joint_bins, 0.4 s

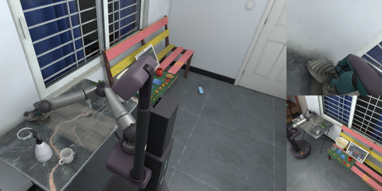R joints 24 74 77 77 -124 69 84, 749 87 794, 24 -9 -97, 91 -33 26, 0, tips 23 40 122, 19 61 125, 3 50 127, -12 47 122, -27 49 109. Torso joints 501. Base. Camera -285 655 1771, 33 -71 -62, -88 -47 7

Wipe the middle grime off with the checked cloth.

137 138 122 126 116 123 136 0 128 128 128 128 128 128 128 128 128 128 128 128 128 128 128 129 128 128 128
